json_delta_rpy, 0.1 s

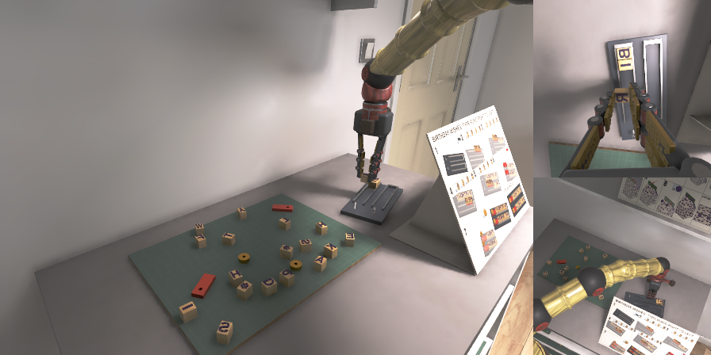R 635 -503 80, -1 0 -100, -100 -2 1, 23. Base. Camera 307 345 445, 59 -70 -40, -77 -64 -1

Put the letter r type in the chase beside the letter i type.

{"arm": {"position": {"x": -2.7, "y": -6.9, "z": -1.8}, "rotation": {"roll": 0.0, "pitch": 0.1, "yaw": 1.2}, "grip": 0.15}}
